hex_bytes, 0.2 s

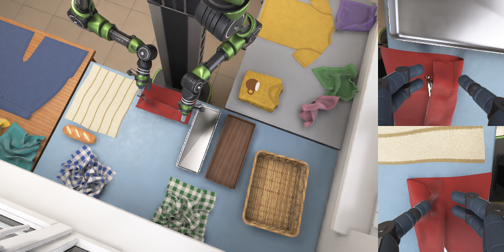R -222 1205 473, -7 98 -19, 35 20 92, 30, tips 0 -24 145, 12 23 147, -12 23 146. L -2 1192 353, -1 100 0, -32 0 -95, 50, tips 0 34 146, 12 -33 147, -12 -33 147. Base. Camera 1268, 1 97 23, 100 -1 0

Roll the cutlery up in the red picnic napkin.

7FF7FA7F9800800800C4480080080080080080080080080080080080080080080099E800800800800800800800800800800800800
